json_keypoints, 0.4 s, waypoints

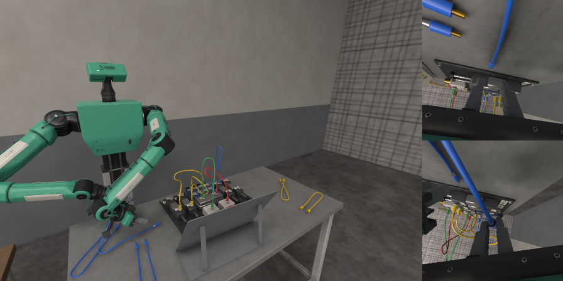R 390 -12 125, 1 84 -54, -92 -20 -34, 13. L 512 28 72, -13 77 -62, -99 -17 0, 28. Base. Camera 1354 -139 706, -80 52 -29, 54 84 1
{"right": {"points": [388.0, -112.7, 189.6, 404.7, -8.4, 130.2, 374.7, -15.0, 119.2]}, "left": {"points": [527.7, -64.1, 146.7, 488.3, 24.2, 71.7, 535.2, 32.3, 71.8]}, "base": [0.0, 0.0, 0.000]}

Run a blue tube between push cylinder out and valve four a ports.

{"right": {"points": [388.1, -111.6, 189.7, 399.1, -8.7, 128.2, 380.7, -12.7, 121.4]}, "left": {"points": [517.5, -11.2, 110.7, 481.5, 77.9, 34.9, 528.7, 84.4, 35.1]}, "base": [0.0, -0.1, 0.000]}
